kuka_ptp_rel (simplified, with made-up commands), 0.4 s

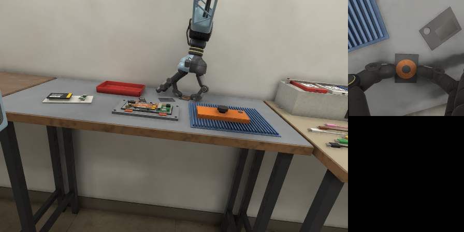R joints 61 69 45 63 138 -74 105, 685 -519 5, -12 13 -98, 56 83 4, 36, tips 0 -30 157, 30 118 163, 0 29 161, -30 120 161. Torso joints 475. Camera -128 -285 254, 90 -21 -37, -19 -98 10

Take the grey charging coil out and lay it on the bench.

PTP_REL {A1 0.08, A2 -0.29, A3 0.10, A4 0.07, A5 0.10, A6 -0.21, A7 -0.02}
GRIP(40.6)
SET_thumb({thumb_x 0.0, thumb_y -4.2, thumb_z -0.3})
SET_index({index_x 0.0, index_y -2.1, index_z 1.1})
SET_middle({middle_x 0.0, middle_y 3.3, middle_z 0.0})
